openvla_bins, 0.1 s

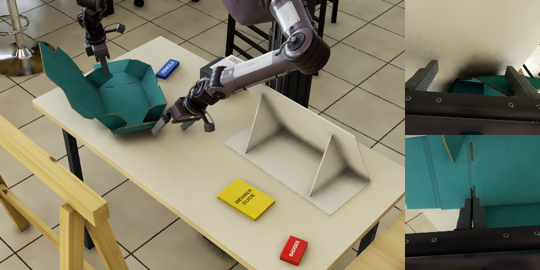R -334 -226 2068, 13 74 67, 31 61 -73, 2. L -101 -21 1874, -56 51 65, -71 11 -69, 110. Base. Camera 1240, 0 -76 -65

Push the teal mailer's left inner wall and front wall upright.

128 128 128 128 128 128 0 126 121 132 124 127 128 255 128 128 128
